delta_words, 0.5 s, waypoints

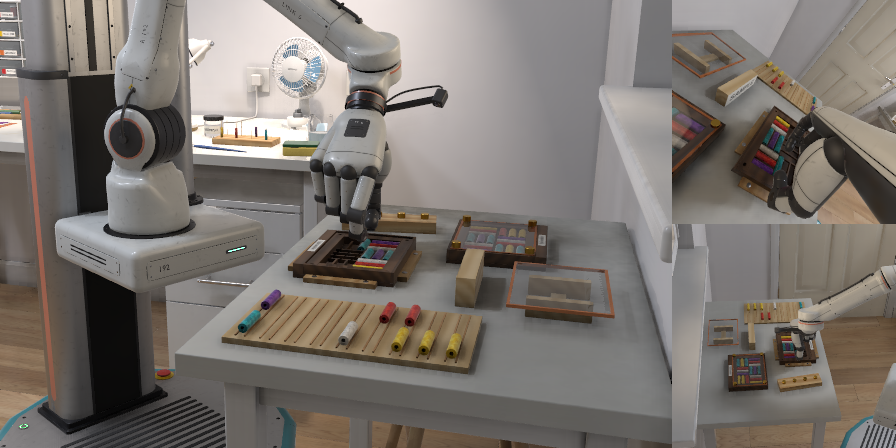R 47 349 1180, 0 100 0, -27 1 -96, 23, tips 24 36 155, 24 97 156, 9 64 89, -14 61 79, -31 59 72. Base. Camera 377, 0 27 96, 100 -1 0

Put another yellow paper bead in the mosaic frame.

R right 8 up 26 near 97 tipaway 0 open 2t500498500i499501500m500498515r500496510l501497509 B500500500
